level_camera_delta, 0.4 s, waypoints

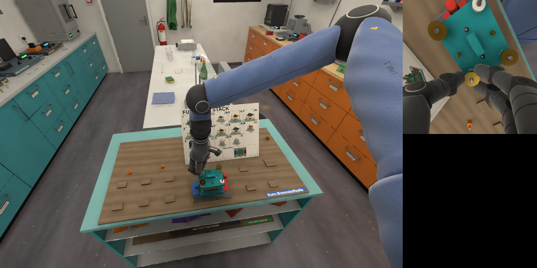R -4 629 462, 0 100 1, -46 1 -89, 12, tips 0 -18 176, 15 16 177, -15 16 178. Base. Head -4 42. Camera 759, 0 67 74, 100 0 0

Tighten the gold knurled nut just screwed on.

R502499499500592501489t500517492i500488495m500486494 B500500500 E499500
